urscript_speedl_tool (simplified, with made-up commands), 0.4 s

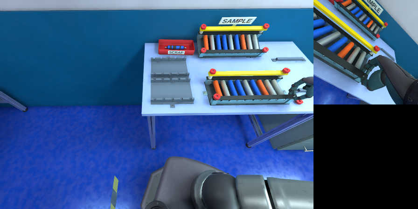R 636 519 375, 0 100 0, -1 0 100, 15, tips 15 33 124, 23 63 125, 6 63 125, -10 43 56, -22 42 51. Base. Camera 573, 0 85 53, 100 0 0

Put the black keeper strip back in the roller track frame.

speedl(in_tool([0.002, -0.001, 0.016, 0.00, 0.00, 0.00]), a=5)
rq_move(254)
set_thumb([0.000, 0.000, 0.000])
set_index([0.000, 0.000, 0.000])
set_middle([0.000, 0.000, 0.000])
set_ring([0.000, 0.000, 0.000])
set_little([0.000, 0.000, 0.000])
set_base([0.000, 0.000, 0.000])
